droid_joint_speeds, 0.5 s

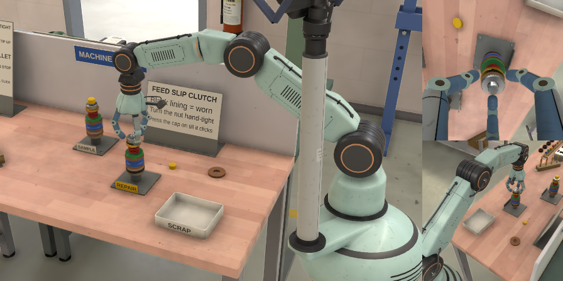R joints -38 47 55 -3 73 -72, 515 397 169, 1 2 -100, -34 94 1, 49, tips 0 -32 147, 28 16 147, -28 16 146. Torso joints 308. Base. Camera -838 962 1000, 73 -46 -50, -52 -85 1

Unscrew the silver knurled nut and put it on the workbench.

[-0.01, 0.01, -0.03, -0.01, 0.02, 2.09, 0.66, 0.000, 0.000, 0.000, 0.000, 0.000, 0.000, 0.000, 0.000, 0.000, 0.000, 0.000, 0.000, 0.000]
